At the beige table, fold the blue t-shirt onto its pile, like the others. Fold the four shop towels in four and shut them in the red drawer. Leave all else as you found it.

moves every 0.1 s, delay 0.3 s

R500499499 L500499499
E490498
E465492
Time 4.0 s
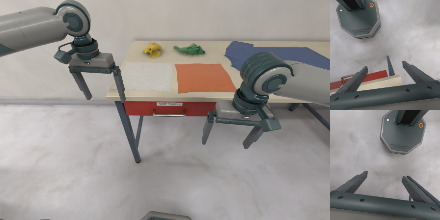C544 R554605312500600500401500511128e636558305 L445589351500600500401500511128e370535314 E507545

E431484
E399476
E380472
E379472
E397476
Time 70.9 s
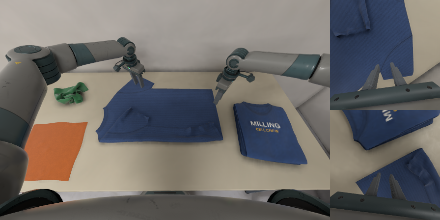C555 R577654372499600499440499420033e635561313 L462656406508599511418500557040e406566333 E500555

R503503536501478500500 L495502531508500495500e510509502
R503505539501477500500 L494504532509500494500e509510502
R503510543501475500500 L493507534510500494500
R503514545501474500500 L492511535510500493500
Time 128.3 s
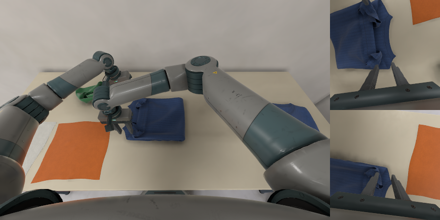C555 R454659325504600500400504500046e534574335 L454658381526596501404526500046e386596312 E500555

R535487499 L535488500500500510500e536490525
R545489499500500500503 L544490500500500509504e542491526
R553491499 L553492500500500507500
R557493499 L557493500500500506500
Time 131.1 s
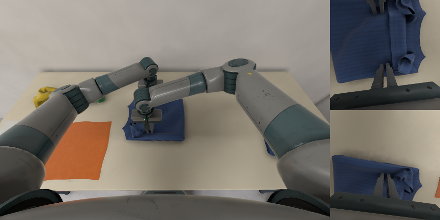C555 R483669330500600500400500500010e564580337 L484669377500600500400500500009e416599326 E500555

R464499496 L463499501
R463498496 L462498502500500500497
R463498495 L463498503
R463498495 L463498503500500500507
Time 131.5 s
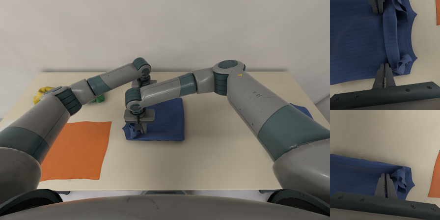C555 R474669330500600500400500500004e555581337 L475669377500600500400500500004e409599323 E500555

R463498494 L463498503
R462496494 L462496503e477491492
R463494495501500501504 L462494503500500500504
R472487496 L470487503
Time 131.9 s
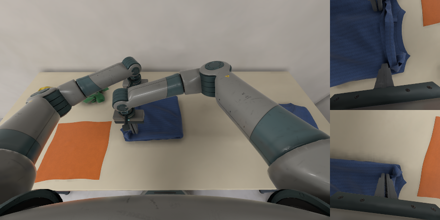C555 R463669329501600500400501500004e544581335 L464669378501600500400501500004e401597320 E500555

R483480497501500501503 L480480501500500500504
R493469497e495481504 L490469501
R499463498500500500504 L496462501500500501503
R502463497 L499463501
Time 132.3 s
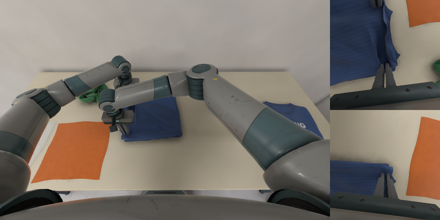C555 R451668328500600500400500500006e534582333 L452668379501600500400501500006e394595317 E500555

R503469497500500500505 L501469500500500501506
R506477497 L504477500
R510482497500500500505 L508482500500500500505
R516486498 L513485500
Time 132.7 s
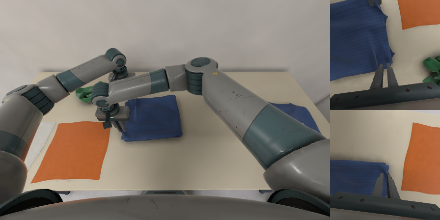C555 R450658327500600500400500500013e533575334 L450658380501600500400501500013e391590318 E500555

R521487498500500500506 L517486500500500500505
R526488497 L522488500
R530489497500500500505 L526489500500500500505
R534490496 L531490500
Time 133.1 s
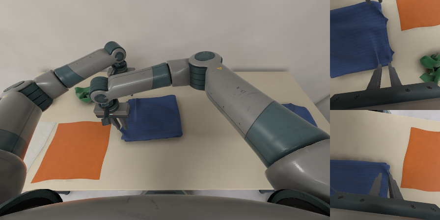C555 R452652327500600500400500500023e535572336 L451652381500600501400500500024e392588319 E500555

R538491497500500500505e534494507 L534491500500500500506
R543492497e539492507 L539491500
R547493497500500500505 L542492500500500500505
R551494497 L546494500
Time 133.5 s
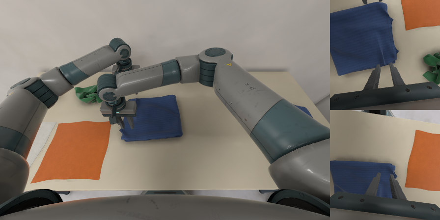C555 R460648326500600501400500500034e543570338 L458649381500600500400500499034e396587322 E500555

R554496496499500500504 L548495500500500500504e538497516
R552497496 L547496500
R548498496 L543497500
R539498497 L535497499
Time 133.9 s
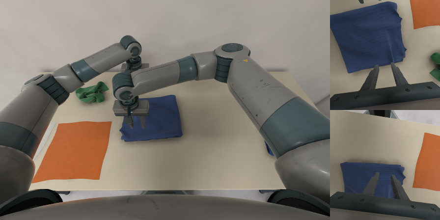C555 R473646325499600501400499500044e556568340 L470647381501600500400501500045e405587327 E500555

R530498497 L527498499
R519499498500500499500 L516498499
R510499498500500499503
L503499499
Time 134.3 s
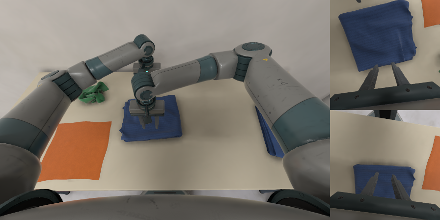C555 R487646325499600500400499500048e570568340 L483646382500600500400500500049e415587331 E500555

hold
hold
hold
hold
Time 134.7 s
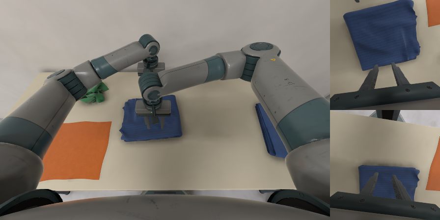C555 R492646325500600500400500500051e575567340 L487646382500600500400500500049e418587332 E500555

R508500500500498501500 L508499500500499501500
R517500501500497502500 L516500501500497503503
R531502502500495504500 L529502503500495505500
R543504503500494506500e558501488 L539504504500494507500
R548508503499494507500e566502484 L545507505500494508500
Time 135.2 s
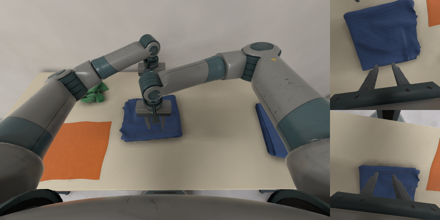C555 R493646325500600500400500499051e575567340 L488646382500600500400500499049e419587332 E500555

R549511503499494508500 L546510505500494508500
R544514503499496507500 L543513505500496508500
R540516504500497507500 L540516504500497507500
R534522504500498507500 L536521504500498507500
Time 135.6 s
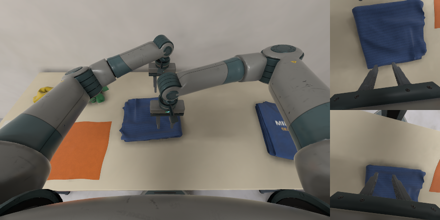C555 R505648326494600500400494493051e589567337 L499648383493600499400493493052e431586334 E500555

R530527504500499507500 L532526504500499506500
R524528503 L525527503500500506500
R517524503500500504500 L518524502
R509516501 L510515500
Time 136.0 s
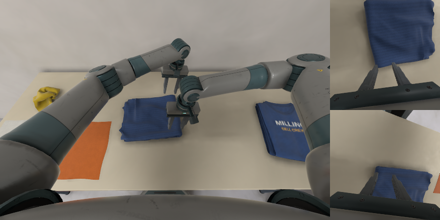C555 R517653328486599499402486490051e608570330 L511653385485599498402485490052e450585335 E500555

L504508499501500501500
hold
R500500499500500500500 L500500499
hold
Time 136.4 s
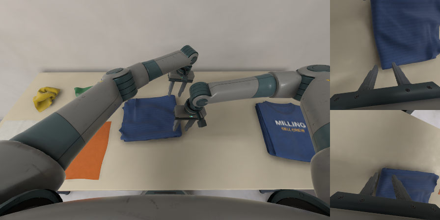C555 R522660328481598498402481490051e616575324 L516660386481598497402481490052e463586333 E500555

hold
R499502499 L499502499
R498506500500500499500 L498506499500500498500
R498512500500500497500 L497512499501500497500
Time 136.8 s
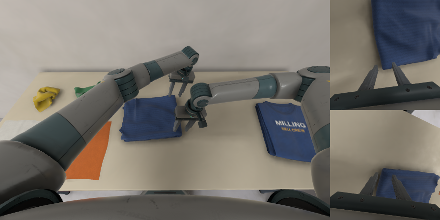C555 R523661328481598498402481490051e617576323 L517661386481598498402481490052e465586333 E500555

R497516500500500496500 L496516499501500496500
R497520500500500496500 L496520499501500496500e493508498
R497521500500500496500 L496520499501500495500e493510498
R498519499501500496500 L496517499e495508498
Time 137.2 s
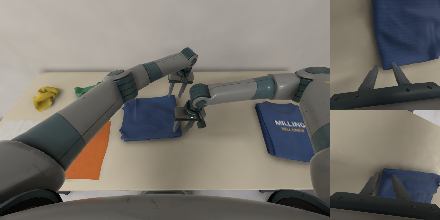C555 R522663329482598498402482490051e616577324 L517663386482598498402482490052e464587333 E500555

R498514499 L497514499500500497500
R498508499
hold
hold
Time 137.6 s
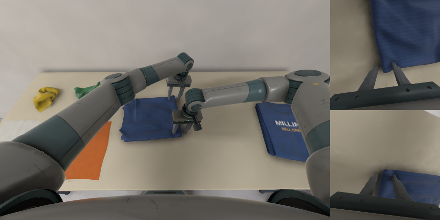C555 R522669329487599498401486490051e613580325 L516669387486599499401486490052e461590332 E500555

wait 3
R499500499
R498500499 L497500498
hold
hold
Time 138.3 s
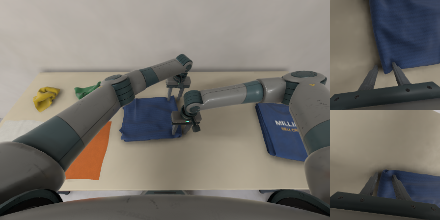C555 R522671329487599499401487490051e611582325 L516671387487599499401487490052e461591332 E500555

hold
hold
hold
R499500499
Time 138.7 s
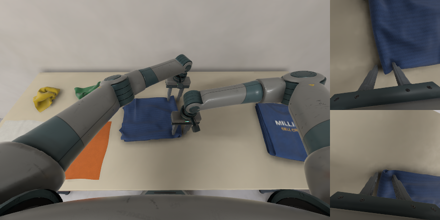C555 R521671329487599499401487490051e611582325 L515671386487599499401487490052e460592331 E500555

R499501499 L499501499
R499502499
R498503499500501499494 L499501499500500499494
R498503499 L498501499
R497503499500500499494 L496500498500500499492
R496501499 L495500498
R495501499500500500490 L495500498500500500494
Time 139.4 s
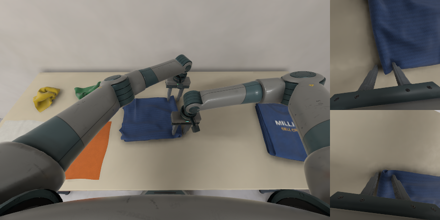C555 R521672329487599499401487490045e611582325 L515672387487599499401487490047e460592331 E500555

R495501499500500500490 L494500499
R495501499500500500494 L494500499500500500490
R495501499 L493501499500500500490
R494501499500500499490 L494501498500500499493
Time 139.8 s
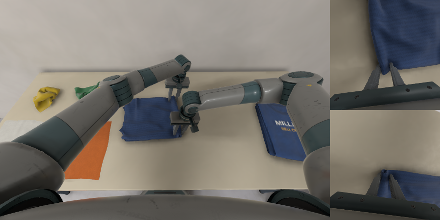C554 R520672329487599499401487490030e610583326 L514672386488599499401488490033e459592332 E500555

R494501499500500499490 L493501499
R495501499500500499494 L493501498500500500492
R495501499 L493501499
R495501498500500500493 L493502498500500500493
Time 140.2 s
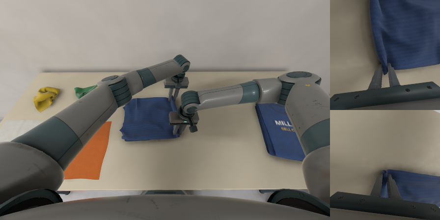C554 R519672329487599498401487490017e609583326 L513671386488599499401488490018e457593332 E500555

R494501498500500500493 L493501499500500500493
R494501498500500500495 L493501498500500500495
R494501498500500499495 L493501498500500500495
R494501498 L493501498
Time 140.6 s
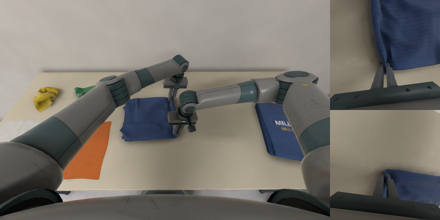C554 R517671329487599498401487490009e607583327 L512671386488599499401488490009e456593332 E500555

hold
R496501499500500500500 L495502499
hold
hold
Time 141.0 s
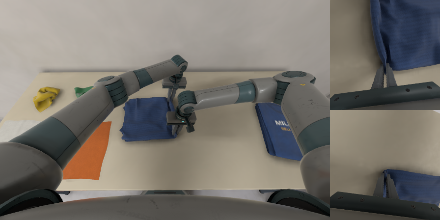C554 R516671329488599498401488490008e606583327 L510671386488599499401488490008e454593332 E500555

R499502499
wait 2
R498497498 L496497499
R496492498 L494492499
R493484497 L491483499
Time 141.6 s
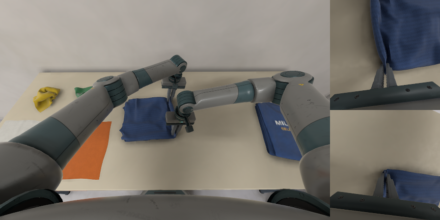C554 R515671329488599498401488490008e605584328 L510672386488599499401488490008e453593332 E500555

R490475497 L489475499
R486466496 L486465499
R484459496501501500500 L484458499
R481455496501501499500 L481455498
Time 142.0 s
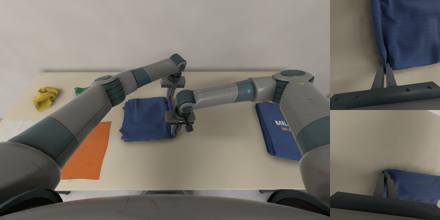C555 R514669328488599498401488490008e605583328 L508669386488599499401488490008e452593332 E500555

R479454496e479473515 L479454498500500499500
R478455496500500498500 L477454497
R477455496500500497500 L476454497500500498500e471480506
R476455496500500497500 L475455497500500497500e470480505
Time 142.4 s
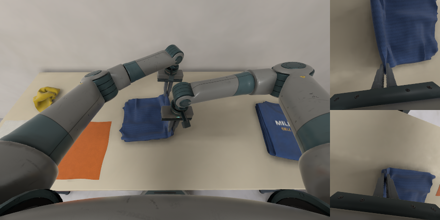C555 R510657327488599499401488490008e602578331 L504657386488599499401488490008e445589334 E500555

R476455497500500497500 L475454497500500497500e469478504
R476455497500500497500 L476455496500500496500e469472505
R476455497500500496500 L477454496e469467504
R478454497500500496500 L478454496500500497500e469461504
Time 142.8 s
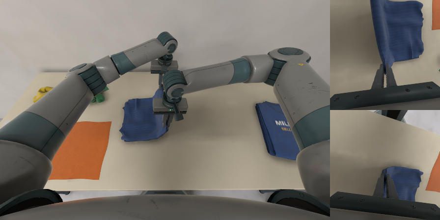C555 R503643326490600500401490490008e594569335 L497643385490600500401490490008e436583336 E500555

R478453496 L479453496499500497500e472461503
R480453496500500497500 L479453497499500496500e473465501
R480453497500500497500 L480452497500500496500e475465500
R481452497500500496500 L481452497500500496500e476462499
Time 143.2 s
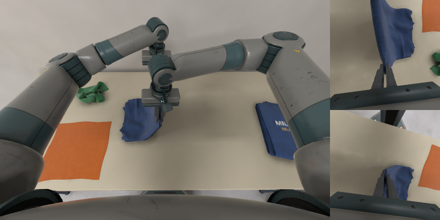C555 R496630326494600500401494490008e584559339 L490630384494600500401494490008e425575337 E500555

R482452497500500496500 L482451497500500497500e479464498
R484452497 L484451497500500497500e483465498
R487451497500500498500 L487451497e486461498
R490451497e490477499 L490450498e491460498
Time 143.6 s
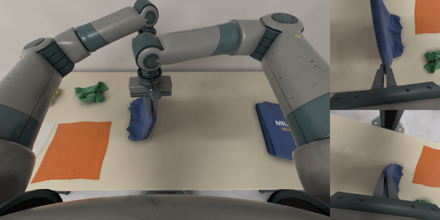C555 R490616325498600500400498490008e576549341 L484616384498600500401498490008e417563337 E500555

R493451498e491470497 L493451498e496457497
R495454498 L495454498e499458498
R497459499 L497458498e501465498
R498467498 L498466498e502473498
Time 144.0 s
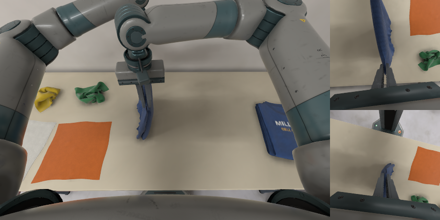C555 R486601325500600500400500490008e570539341 L480601383500600500401500490008e411551336 E500555

R499476498 L499475498
R500485499 L500484499
R501492499
hold
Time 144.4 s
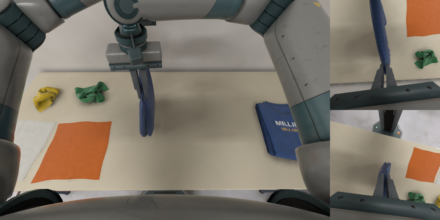C555 R485589325500600500400500490008e568530340 L478589383500600500401500490008e410540335 E500555

hold
hold
hold
hold
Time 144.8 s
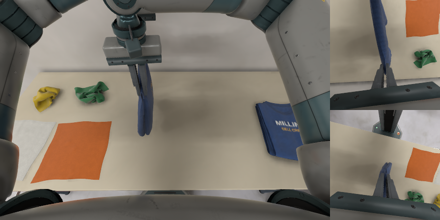C555 R485586325500600500400500490008e567528339 L478586383500600500401500490008e411537335 E500555

L502499499
R502499498
hold
L502499499
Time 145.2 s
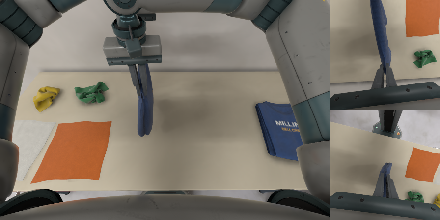C555 R485586325500600500400500490008e567528339 L478586383500600500401500490008e411537335 E500555

hold
hold
hold
hold
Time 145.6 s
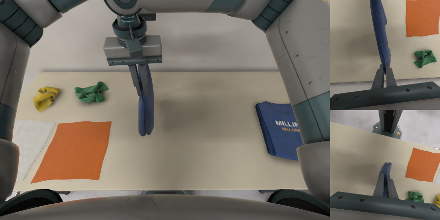C555 R485586325500600500400500490008e568528339 L479586383500600500401500490008e411537335 E500555

hold
R503498500501499499500 L500498499500498499500
R506497501501497499500 L499497499500497499500
R510496502501494499500 L497496500500494499500
R514495504500491499500 L495495501500491499500
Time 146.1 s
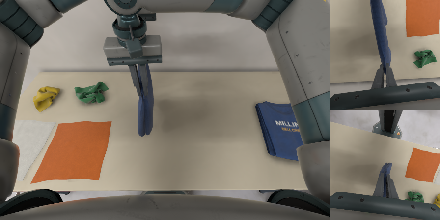C555 R485586325500600500400500490008e568528339 L479586383500600500401500490008e411537335 E500555

R518494506500488498500 L493494501500488499500
R522493508500486498500 L492493502501486498500
R524493509501485498500 L492493501501485498500
R524493510501484498500 L493493501501484498500
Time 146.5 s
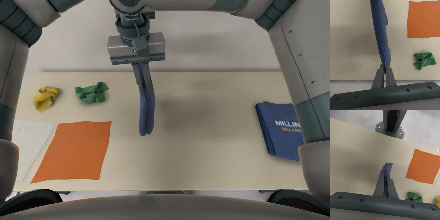C555 R488585326501600500401501484008e569528339 L478586384501600500401501483008e410537335 E500555

R524493511501484497500e521493496 L494493500500484498500
R525493512501484497500e522486494 L495493500500484498500
R525493512501484497500e523485493 L496493500501484498500
R525493512501483498500 L497494499501484498500
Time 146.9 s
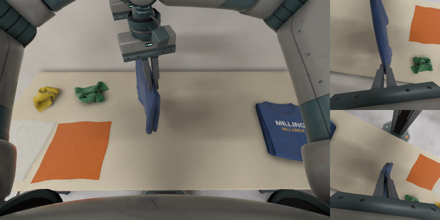C555 R493584329502600501404502471008e575528338 L475584384503600501405503470008e408536334 E500555

R525494513501483498500 L498494498501484498500
R525494514501483498500 L500494498501483498500
R526494515501484498500e523496494 L501494497501483498500
R526494516501484498500e524488491 L501494497501484499500
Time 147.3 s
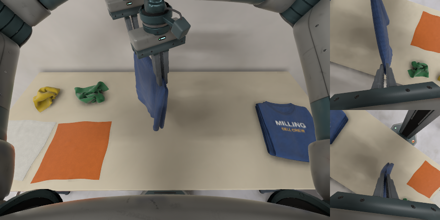C555 R502582333505600503412505453008e581524337 L474582385505600502412505453008e406536333 E500555

R526494517502484498500e523489491 L501494496501484499500
R525494517502484498500e523494492 L501494495501484498500
R525494518502483498500 L502495494502483498500
R525495518502483498500 L502495494502483498500
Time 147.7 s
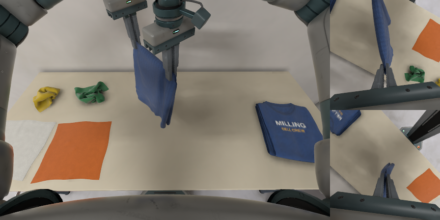C555 R509581338506600504422507438008e588523335 L474581384506600504422507438008e404535332 E500555

R525495519502483498500 L502495493502483499500
R525496519502484498500 L502495493501484499500
R524495520502484499500 L502495493501484499500
R524496520502484499500 L502495493501484499500
